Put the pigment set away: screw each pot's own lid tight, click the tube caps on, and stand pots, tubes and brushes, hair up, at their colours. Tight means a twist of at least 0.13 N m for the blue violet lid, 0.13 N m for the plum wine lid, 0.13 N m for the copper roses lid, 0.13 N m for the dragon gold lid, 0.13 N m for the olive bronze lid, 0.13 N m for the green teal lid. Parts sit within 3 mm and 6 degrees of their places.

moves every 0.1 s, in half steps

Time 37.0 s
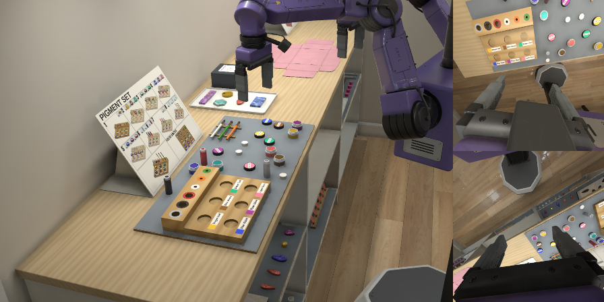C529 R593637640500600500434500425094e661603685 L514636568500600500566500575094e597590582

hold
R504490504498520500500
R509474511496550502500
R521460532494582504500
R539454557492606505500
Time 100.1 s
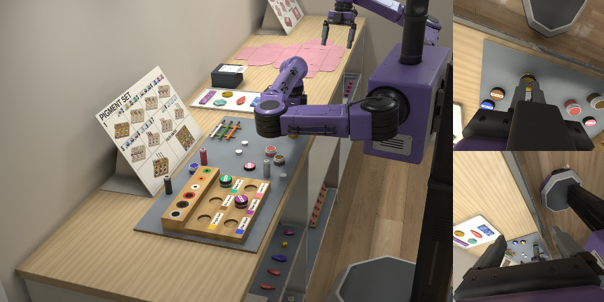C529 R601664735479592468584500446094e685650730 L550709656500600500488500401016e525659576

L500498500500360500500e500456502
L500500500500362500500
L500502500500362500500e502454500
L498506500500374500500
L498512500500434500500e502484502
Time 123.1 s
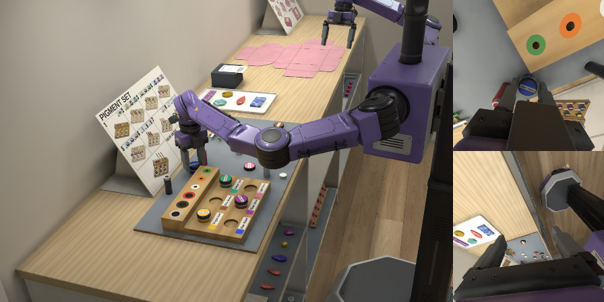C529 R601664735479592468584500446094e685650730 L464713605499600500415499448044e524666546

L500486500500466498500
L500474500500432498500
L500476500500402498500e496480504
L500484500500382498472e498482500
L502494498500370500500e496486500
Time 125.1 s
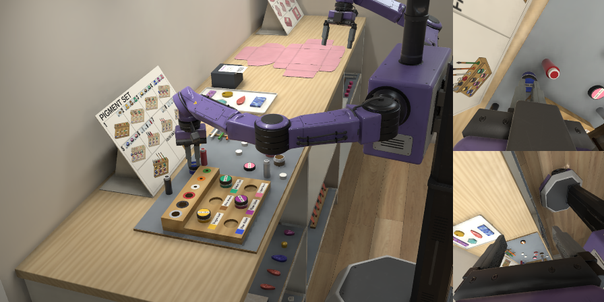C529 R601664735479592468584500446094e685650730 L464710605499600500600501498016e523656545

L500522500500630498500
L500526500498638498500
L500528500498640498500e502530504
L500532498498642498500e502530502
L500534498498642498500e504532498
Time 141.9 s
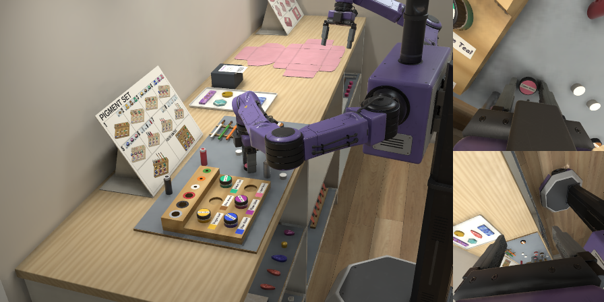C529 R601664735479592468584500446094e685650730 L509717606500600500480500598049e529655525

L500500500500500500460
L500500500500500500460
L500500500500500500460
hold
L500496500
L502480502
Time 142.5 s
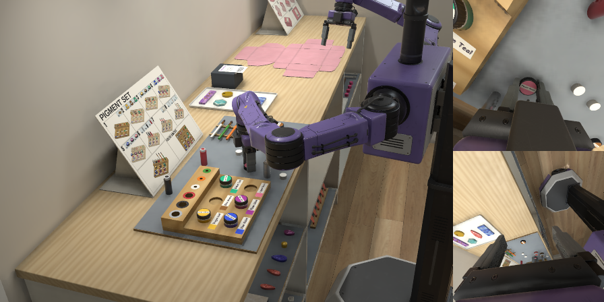C529 R601664735479592468584500446094e685650730 L509717606500600500480500598037e529655525

L507460507
L520440520e495482511
L536428534e489478527
L552432552
L565448566
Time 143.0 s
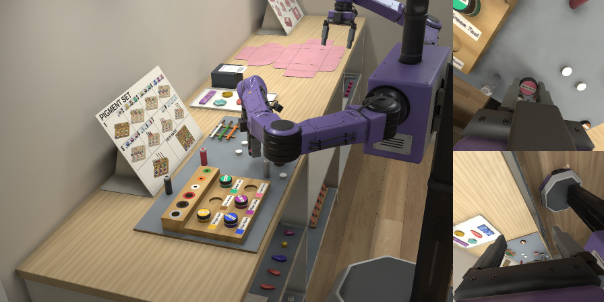C529 R601664735479592468584500446094e685650730 L515705612499600500480500598037e528652528

L572470575
L572488575e480482568
L559500563e483496556
L545508546e489502543
L527508525
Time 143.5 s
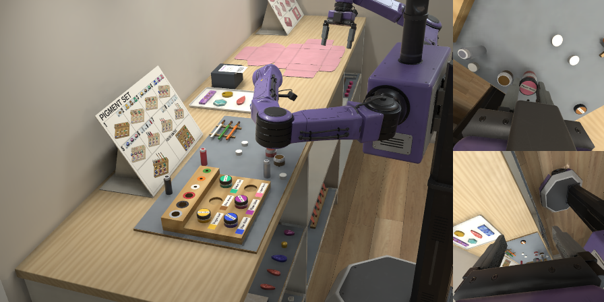C529 R601664735479592467584500446094e685650730 L527704625500600500480500598037e524648540

hold
hold
hold
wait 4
L500512500
L500524500502500498500
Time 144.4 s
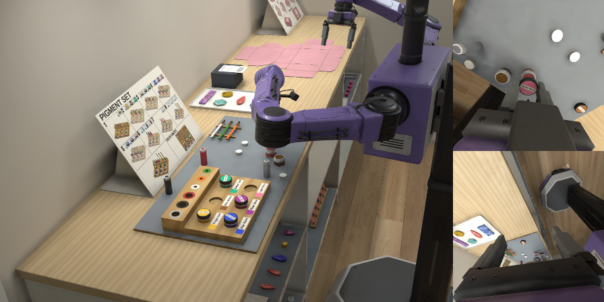C529 R601664735479592468584500446094e685650730 L528704625500600500480500598037e524649542

L500532500
L500536500
L500532500
L500528500500504500500
L500522500500530500500e498522498
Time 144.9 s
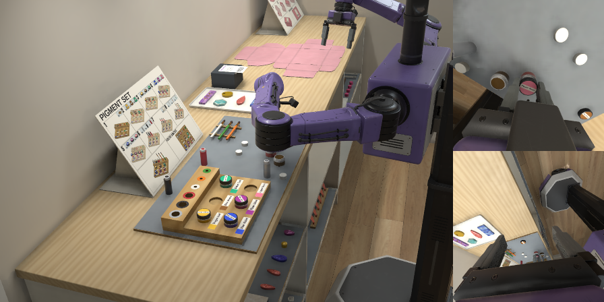C529 R601664735479592468584500446094e685650730 L528710626501600501480499598037e524652541

L500518500500562500500e500528500
L500512500502600500500e500528496
L500510500502626500500e502532502
Re500500500 L500510500500644500500e502536500
L500510500500650500500e502538504
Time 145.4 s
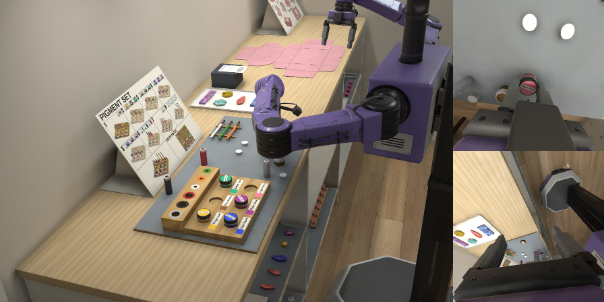C529 R601664735479592468584500446094e685649730 L528712626500600501534499594037e524657541

L500510500500654500500e502538502
L500510500500654500500e502534500
L498510500498654500500e503538506
L498510500498654500500e504538504
L498510500498654500500e504536502
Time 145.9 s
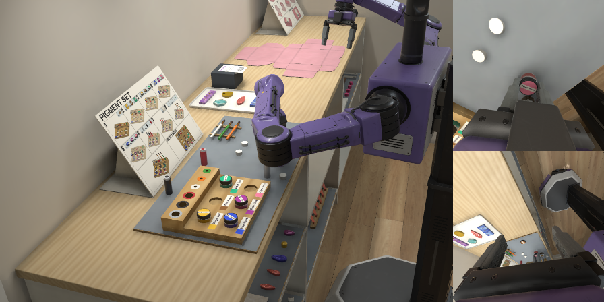C529 R601664735479592468584500446094e685650730 L528712626500600500600500508037e524663542

L498510500500654500500e505538505
L498510500500654500500e506538503
L498510500500654500500e507542505
L498510500500654500500e507540505
L498510500500656500500e509544507
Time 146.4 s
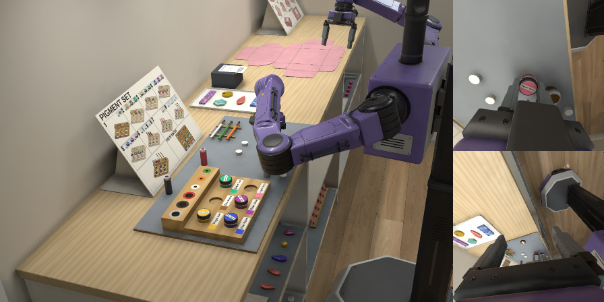C529 R601664735479592468584500446094e685650730 L528712625500600499556499417037e525670543

L498510500500656500500e511546507
L498510500500654500500e513548508
L498510500500654500500e513546506
L498510500500654500500e511536505
L498510500500654500500e510530503
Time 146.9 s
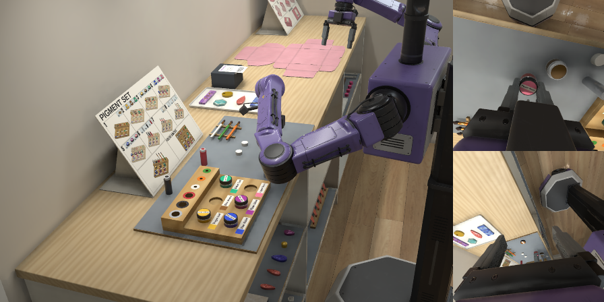C529 R601664735479592468584500446094e685650730 L528712625499600499456499410037e527677544

L500508500500654500500e506518501
L500506500500654500500e504510498
L500504500500654500500
L500504500500648498500e500500498
L500502500500634500500
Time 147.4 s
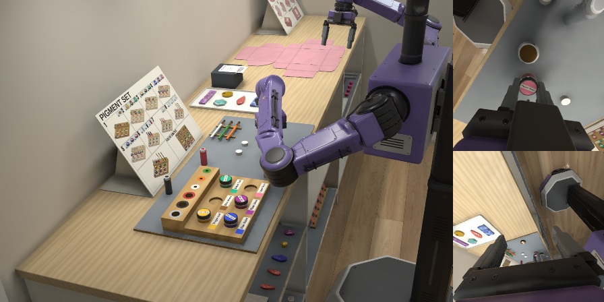C529 R601664735479592468584500446094e685650730 L528712626499600500400499493037e528680545

L500502500500594500500
L500502500500554500510
L500502500500522498507
hold
L500498500500502500500
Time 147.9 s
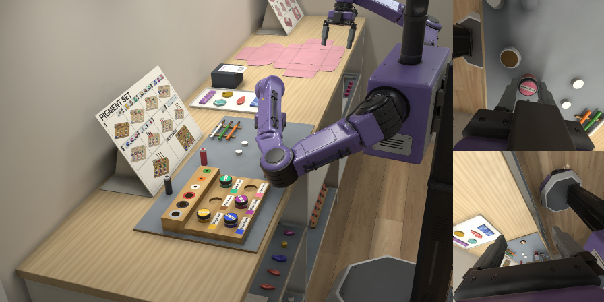C529 R601664735479592468584500446094e685650730 L528713626499600500406499533044e528680544

L500496500500496500500
L500486500500468500500
L500476500498434498500
L500476500498398498500e486454496
L498484498498376500472e489456495
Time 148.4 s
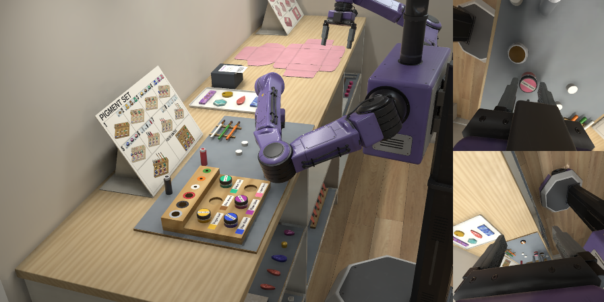C529 R601664735479592468584500446094e685650730 L528710626500600500401500514044e526675544

L500492498500364500500e491460491
L500498498500360500500e493462491
L500500500500358500500
L500500500500356500500e495464495
L500500500500356500500
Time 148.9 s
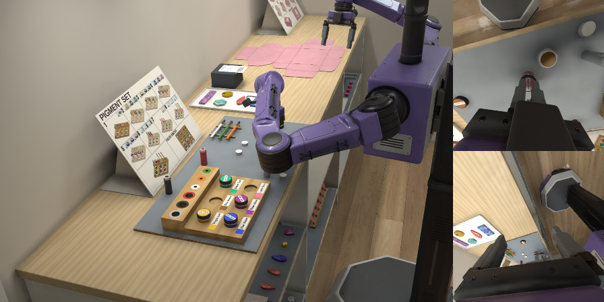C529 R601664735479592468584500446094e685650730 L528709625500600500437500422016e525667543

L500500500500356500500e496468498
L500500500500356500500
L500500500500356500500
L498500500500356500500e498466500
L500500500500358500500
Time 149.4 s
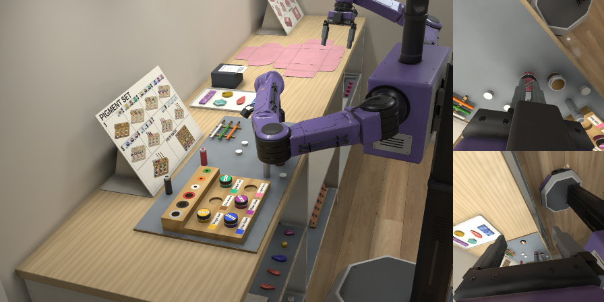C529 R601664735479592468584500446094e685650730 L528709626500600500531500405016e524660542

L500502500500358500500e498470498
L500506498500368500500
L500510498500420500500
Re500502500 L500514500500484500500e500506500
L500512500500540500500e500520500
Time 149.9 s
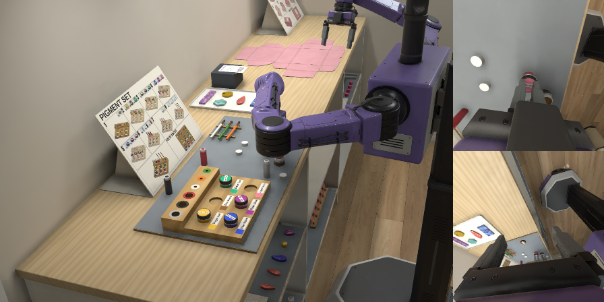C529 R601664735479592468584500446094e685650730 L528710626500600500585501448016e524655541

L500514500498578500500e500528500
L500516500498610498500e502536504
L500518500498634498500e502538500
L500520500500648498500e504544500
L500524500500656498500e506550503
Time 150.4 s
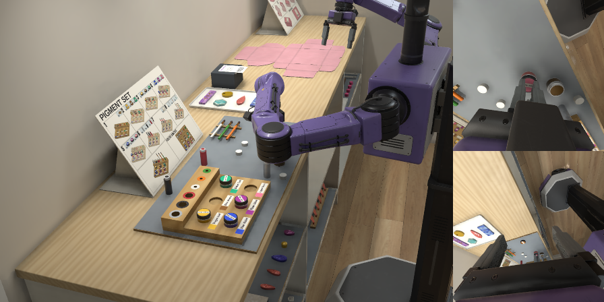C529 R601664735479592468584500446094e685650730 L528710626500600500541500409016e524661542

L500526498500658500500e506548499
L500528498500660500500e508550501
L500528498498660498500e508550501
L500528498498660498500e510552503
L500528498498660498500e510550501
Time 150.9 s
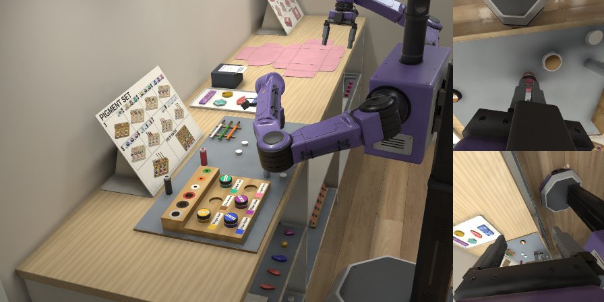C529 R602664735479592468584500446094e685650730 L528710626499600500440500420016e525668543

L500528498498658498500e512552503
L498528498498658498500e513554506
L498528498498652498500e513552506
L498528498498612498500e512542503
L498528498498566498500
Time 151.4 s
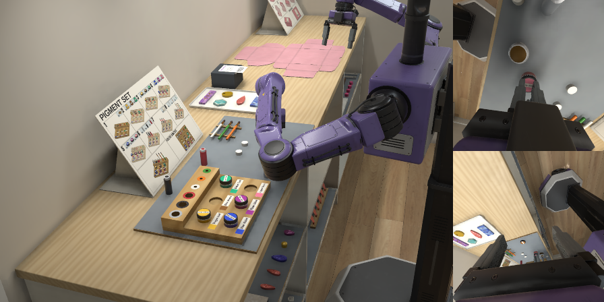C529 R602664735479592468584500446094e685650730 L528710626499600500402499519016e526675544

hold
hold
hold
hold
hold
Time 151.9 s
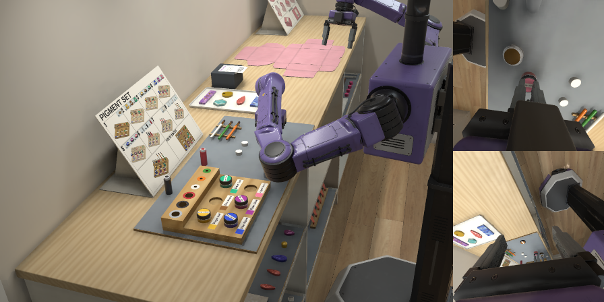C529 R602664735479592468584500446094e685650730 L528710626499600500405499530016e527676544

hold
hold
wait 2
L498528498498550498500
L498528498498588498500e514538504
L498528498498588498500
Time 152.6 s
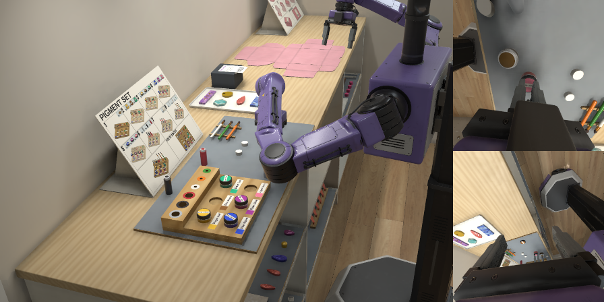C529 R602664735479592468584500446094e685650730 L528710626499600500415499553016e527677544

hold
hold
hold
hold
hold
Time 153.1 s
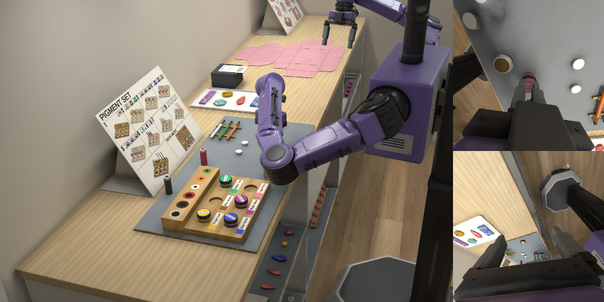C529 R602664735479592468584500446094e685650730 L528710626500600500425499566016e528679545

L502524504
L505522509
L507522511
L507522509
hold
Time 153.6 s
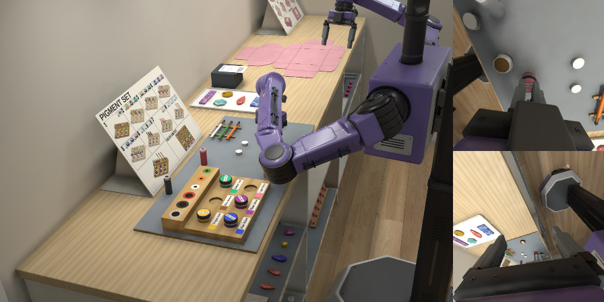C529 R601664734479592468584500446094e685650730 L528710626499600499425500567016e527678546

hold
hold
R498502504
L505520507
L502508502
L498494500502500496500
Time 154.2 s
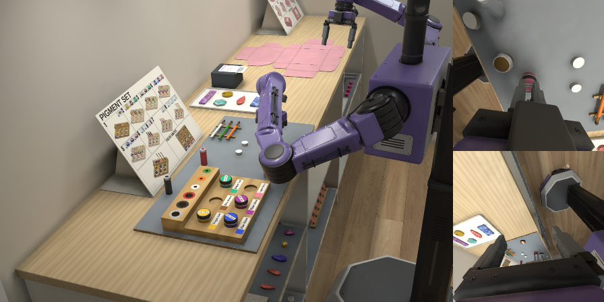C529 R602664735479592468584500446094e685650730 L528710626499600499426500567016e527678546

L498492500502488498500
L498492500502474498500
L498494498502462500500
R500500498 L500496498500458500531e498494498
L500500500500468500500
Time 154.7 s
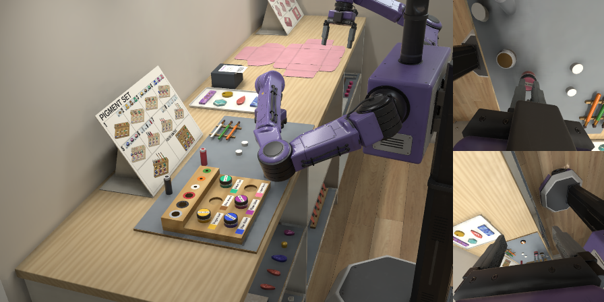C529 R601664735479592468584500446094e685650730 L528709626500600500415500553018e526675545

hold
hold
L500502500
L500512498
L500522498
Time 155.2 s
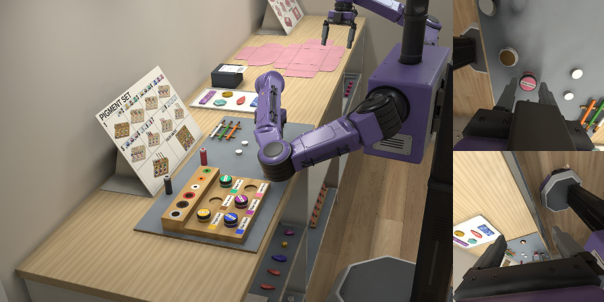C529 R601664735479592468584500446094e685650730 L528709626500600500411500546047e527676545

L500522498
L500514500500500500460
L500506500500500500460
L500502500500500500460
L500502500500500500490
L500498500500496500490
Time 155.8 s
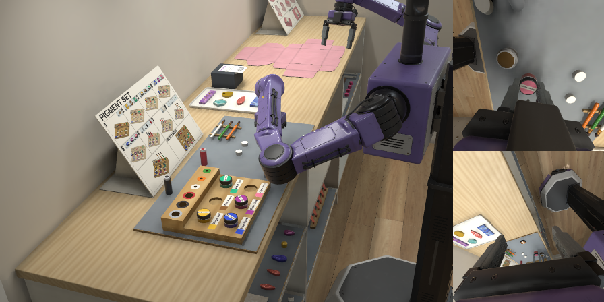C529 R601664735479592468584500446094e685650730 L528712626500600500411500546037e527678545

L500482498500470500490
L497462492500436500500
L491434473500402500500
L484418450500378500500e492410447
L475416421500364500500e507414424
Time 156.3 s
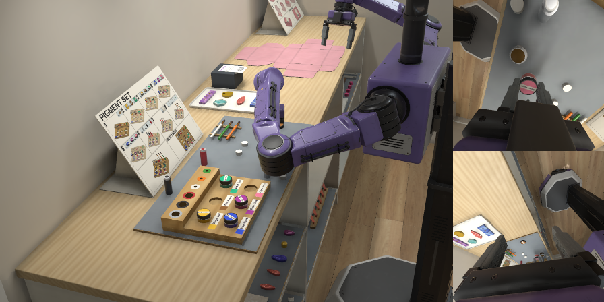C529 R601664735479592467584500446094e685650730 L527706624500600500401500512037e525668541

L466424397500358500500e522422402
L460442378500356500500e539434388
L457458368500354498500e555452378
L456476364500354498500
L456492360498354498500
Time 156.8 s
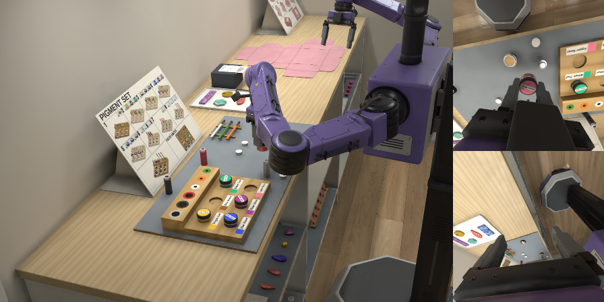C529 R601664735479592467584500446094e685650730 L519693600500600501442501418037e533655519

L454510360498354500500
L456524364498354500500
L460540378498356500500
L468548396498360500500
L477548425498378500500
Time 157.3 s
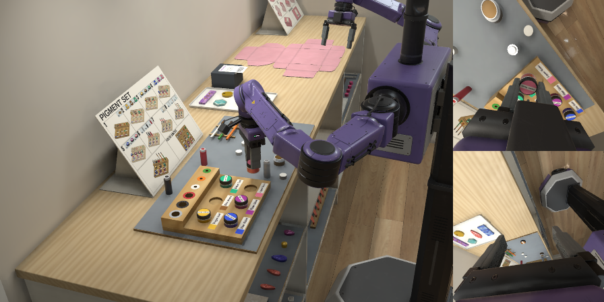C529 R601664735479592467584500446094e685650730 L511696577500600501528501404037e548653501

L484540450498402500500
L491526473498438500500
hold
L498506496500488500500
hold
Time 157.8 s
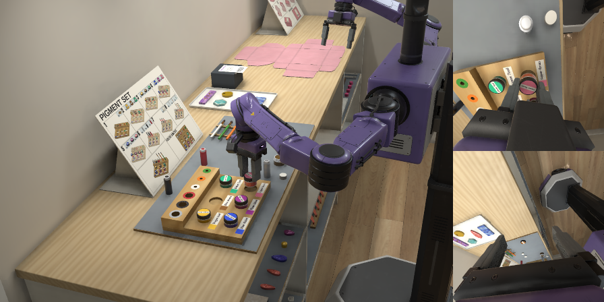C529 R601664735479592468584500446094e685650730 L508703569500600500573500432037e552654498

hold
hold
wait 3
L502516500
L502530502
L502534502500500502500
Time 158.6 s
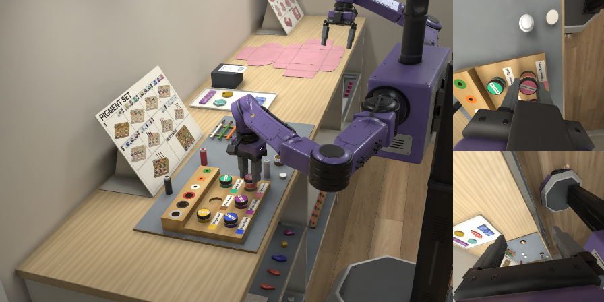C529 R601664735479592468584500446094e685650730 L508705569500600500574500432037e552654498

L500528502
L500516500
hold
hold
hold
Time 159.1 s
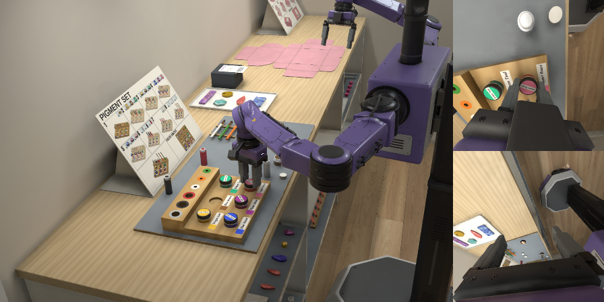C529 R601664735479592468584500446094e685650730 L508708569499600500574500432037e552654497

hold
L500500500500500500512
hold
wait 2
L500490500
L500472500
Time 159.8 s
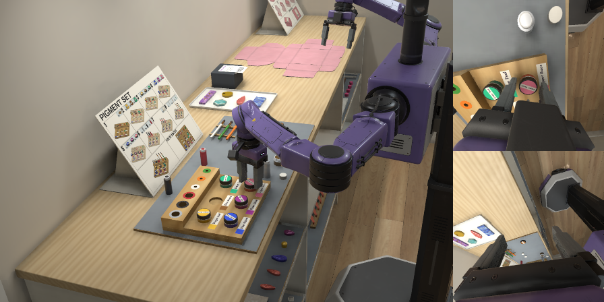C529 R601664735479592468584500446094e685650730 L508708569499600500574500432049e552654497

L504452515500484500500
L511434540500458500500
L521434577500432500500
L531444616500418500500e421496569
L537462643500410498500e406498594
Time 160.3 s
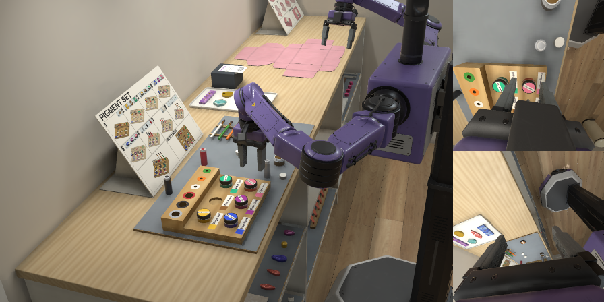C529 R601664735479592468584500446094e685650730 L511697579499600500590501456049e546653503

L544478658500408498500
L545490662500408498500
L547496665500408500500
L547502665502408500500e433474643
L547508665502406502500e446472649
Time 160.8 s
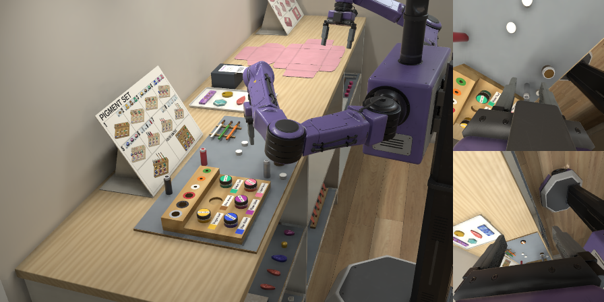C529 R601664735479592468584500446094e685650730 L520695610500600499598500518049e528650528

L547514665502406502500e460472654
L547518665502406502500e474472656
L545522664502408500500e489470662
L545526664502408500500e503476661
L545532664502408502500e517482661
